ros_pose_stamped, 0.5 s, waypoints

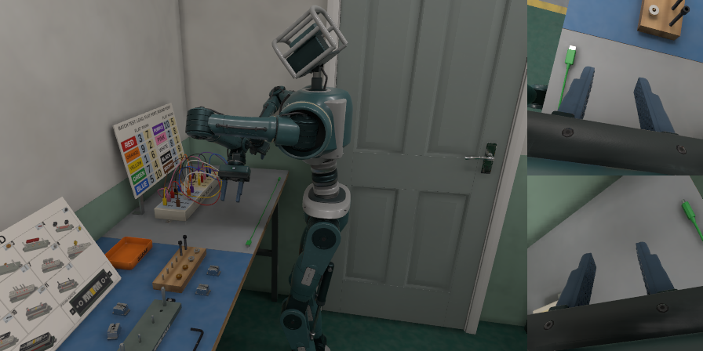R 326 -341 153, 15 -69 -71, -93 15 -34, 46. L 306 172 148, 0 63 -78, 100 1 1, 46. Base. Camera -80 1369 711, 20 -91 -36, -98 -21 0
right_pose: {position: {x: 0.3260, y: -0.3407, z: 0.1530}, orientation: {x: 0.552, y: -0.741, z: 0.348, w: 0.158}}
right_gripper: {position: 0.0461}
left_pose: {position: {x: 0.3064, y: 0.1720, z: 0.1478}, orientation: {x: -0.662, y: -0.672, z: -0.238, w: 0.232}}
left_gripper: {position: 0.0457}
base: {forward: 0.0000, left: 0.0000, turn_left: 0.000}

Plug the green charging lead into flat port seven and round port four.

right_pose: {position: {x: 0.2293, y: -0.4022, z: 0.0556}, orientation: {x: 0.620, y: -0.621, z: 0.342, w: 0.337}}
right_gripper: {position: 0.0469}
left_pose: {position: {x: 0.2276, y: 0.2170, z: 0.0562}, orientation: {x: -0.617, y: -0.627, z: -0.334, w: 0.338}}
base: {forward: -0.0001, left: 0.0000, turn_left: 0.000}
